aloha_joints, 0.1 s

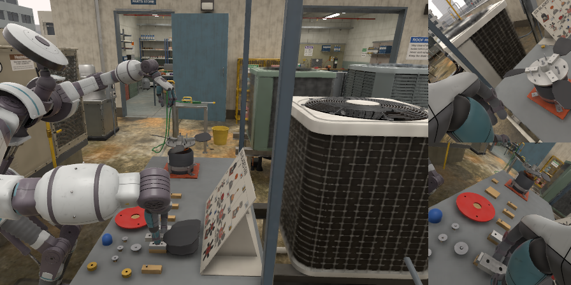R joints 85 73 -53 80 116 -85 -83, 663 -553 91, 0 0 -100, 9 100 0, 18, tips 21 40 153, 33 79 154, 9 79 154. L joints 149 84 -100 115 97 -67 6, 637 413 330, 1 0 -100, -89 46 0, 27, tips 21 -35 153, 34 -81 155, 9 -82 155. Torso joints 379. Base. Camera 752 -1294 637, 10 94 -31, 99 -10 2
[2.594, 1.459, -1.742, 2.007, 1.685, -1.176, 0.096, 0.22, 0.021, -0.035, 0.153, 0.034, -0.081, 0.155, 0.009, -0.082, 0.155, 1.482, 1.273, -0.921, 1.393, 2.028, -1.481, -1.451, 0.15, 0.021, 0.040, 0.153, 0.033, 0.079, 0.154, 0.009, 0.079, 0.154, 0.379, 0.000, 0.000, 0.000]

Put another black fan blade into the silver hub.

[2.597, 1.459, -1.739, 2.006, 1.687, -1.179, 0.096, 0.22, 0.022, -0.035, 0.153, 0.033, -0.081, 0.155, 0.009, -0.082, 0.155, 1.546, 1.234, -0.926, 1.488, 2.021, -1.520, -1.376, 0.03, 0.024, 0.066, 0.143, 0.032, 0.065, 0.150, 0.008, 0.067, 0.149, 0.377, 0.000, 0.000, 0.000]
